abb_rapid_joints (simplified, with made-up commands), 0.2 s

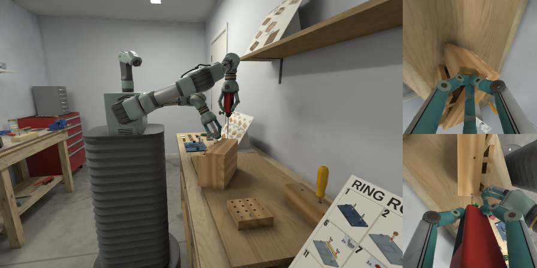R joints 112 20 -86 68 -128 140 56, 560 -133 356, -1 -1 -100, -52 86 0, 34, tips 0 -18 144, 26 15 144, -26 10 145. L joints 94 10 -87 107 -141 91 95, 505 -103 202, 42 -32 -85, 87 43 26, 0, tips 0 8 147, 7 -4 147, -6 -4 147. Torso joints 404. Base. Camera 221 -1138 462, 18 96 -22, 98 -18 -1
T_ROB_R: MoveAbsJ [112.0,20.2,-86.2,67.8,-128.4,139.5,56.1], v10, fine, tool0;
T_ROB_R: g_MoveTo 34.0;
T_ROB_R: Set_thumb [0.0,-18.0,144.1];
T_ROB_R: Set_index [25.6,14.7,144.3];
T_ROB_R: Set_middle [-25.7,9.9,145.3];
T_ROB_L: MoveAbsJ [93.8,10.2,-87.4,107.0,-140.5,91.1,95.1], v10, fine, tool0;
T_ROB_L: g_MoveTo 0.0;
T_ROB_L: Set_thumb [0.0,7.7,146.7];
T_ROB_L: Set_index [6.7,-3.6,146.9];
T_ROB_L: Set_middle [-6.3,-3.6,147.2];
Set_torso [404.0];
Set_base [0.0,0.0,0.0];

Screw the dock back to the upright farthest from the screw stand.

T_ROB_R: MoveAbsJ [111.8,20.2,-86.1,68.1,-128.4,139.4,56.4], v10, fine, tool0;
T_ROB_R: g_MoveTo 19.2;
T_ROB_R: Set_thumb [-3.0,15.0,121.1];
T_ROB_R: Set_index [-9.4,-3.4,123.3];
T_ROB_R: Set_middle [24.3,-12.1,91.3];
T_ROB_L: MoveAbsJ [93.8,10.2,-87.4,107.0,-140.5,91.2,95.1], v10, fine, tool0;
T_ROB_L: Set_thumb [0.0,3.9,145.1];
T_ROB_L: Set_index [2.5,-0.6,144.3];
T_ROB_L: Set_middle [-2.3,-0.6,144.2];
Set_base [0.0,0.1,0.0];
